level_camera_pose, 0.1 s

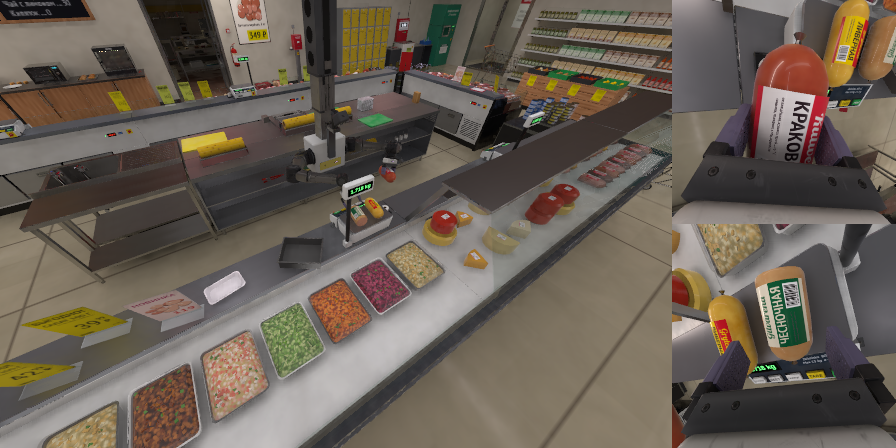R 107 999 1199, 40 88 -26, -89 31 -34, 94. L 378 952 1483, -11 88 -47, -88 -30 -36, 73. Base. Camera 1257, 0 71 71, 100 0 0
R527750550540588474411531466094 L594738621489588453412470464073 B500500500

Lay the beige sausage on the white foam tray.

R529756548540588474411531466094 L594737621489588453412469464064
